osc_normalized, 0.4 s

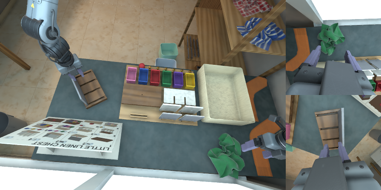R 379 -512 175, 0 0 -100, 93 -37 0, 32. L 224 351 222, 24 7 -97, 29 -96 0, 80. Base. Camera 506 -73 796, -35 -16 -92, -56 83 7

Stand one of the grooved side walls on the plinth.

[-0.159, 0.648, 0.026, 0.005, 0.001, 0.314, 0.31, 0.000, 0.000, 0.000, 0.000, 0.000, 0.000, -0.70, 0.000, 0.000, 0.000]
